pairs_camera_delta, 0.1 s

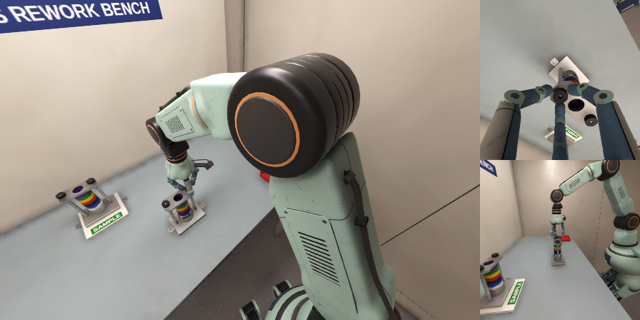R -185 96 608, -1 71 71, -50 61 -61, 28, tips 0 -22 146, 19 11 146, -19 11 146. Base. Camera 1515, 0 -71 -70

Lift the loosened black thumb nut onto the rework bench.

position x=+0 y=+0 z=+0 rotation rx=+0.0 ry=+21.2 rz=+20.9 grip=+1 thumb thumb_x=+0 thumb_y=+0 thumb_z=+0 index index_x=+1 index_y=+0 index_z=+0 middle middle_x=+0 middle_y=+0 middle_z=+0 | base forward=+0 left=+0 turn_left=+0.0
